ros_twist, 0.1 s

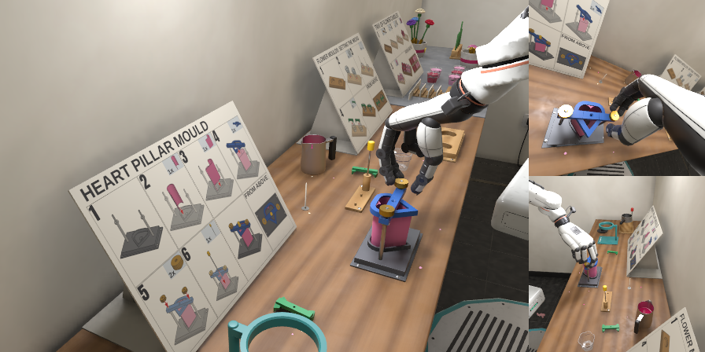R 322 339 135, 0 0 -100, 97 -24 1, 31, tips 22 41 176, 34 93 178, 9 92 178, -14 57 94, -31 56 85. Base. Camera 25 1139 560, 56 -69 -46, -77 -63 0

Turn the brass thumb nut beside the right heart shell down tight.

twist: {linear: {x: -0.019, y: -0.052, z: 0.004}, angular: {x: 0.00, y: 0.00, z: 0.00}}
gripper: {position: 0.027}
thumb: {thumb_x: 0.000, thumb_y: 0.000, thumb_z: 0.000}
index: {index_x: 0.000, index_y: 0.000, index_z: 0.000}
middle: {middle_x: 0.000, middle_y: 0.000, middle_z: 0.000}
ring: {ring_x: 0.000, ring_y: 0.000, ring_z: 0.000}
little: {little_x: 0.000, little_y: 0.000, little_z: 0.000}
cmd_vel: {linear: {x: 0.000, y: 0.000}, angular: {z: 0.00}}
